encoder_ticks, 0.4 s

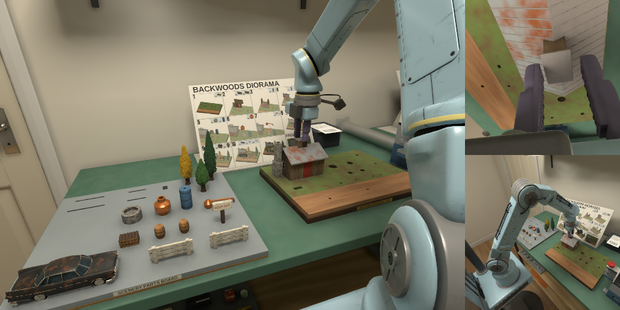R joints 32 30 23 104 -30 58 -110, 535 -133 141, 0 0 -100, 100 4 0, 29. Torso joints 519. Base. Camera -37 244 370, 88 -26 -39, -29 -96 -3
2412,2387,2306,3226,1704,2708,797,29,519,0,0,2048

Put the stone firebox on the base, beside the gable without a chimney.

2345,2332,2301,3241,1712,2748,908,55,519,0,0,2048
